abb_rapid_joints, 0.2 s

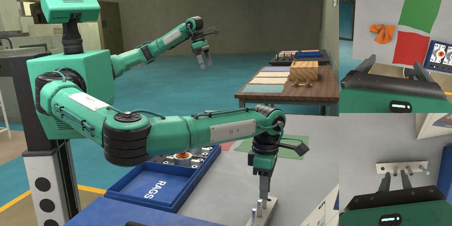R joints 79 47 -84 78 84 -87 52, 683 -358 70, -1 0 -100, -37 -93 0, 30. L joints 100 69 -75 105 -85 98 -162, 562 404 331, 24 -9 -97, -33 -94 0, 110. Torso joints 678. Base. Camera 508 -1120 526, -9 96 -27, 99 8 -7
T_ROB_R: MoveAbsJ [79.4,47.1,-84.5,77.8,83.7,-86.5,52.1], vmax, fine, tool0;
T_ROB_R: g_MoveTo 29.9;
T_ROB_L: MoveAbsJ [99.7,69.2,-74.9,105.0,-84.6,98.1,-162.5], vmax, fine, tool0;
T_ROB_L: g_MoveTo 110.0;
Set_torso [678.2];
Set_base [0.0,0.0,0.0];

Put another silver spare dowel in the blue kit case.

T_ROB_R: MoveAbsJ [78.4,46.8,-84.6,77.4,83.1,-85.5,52.0], vmax, fine, tool0;
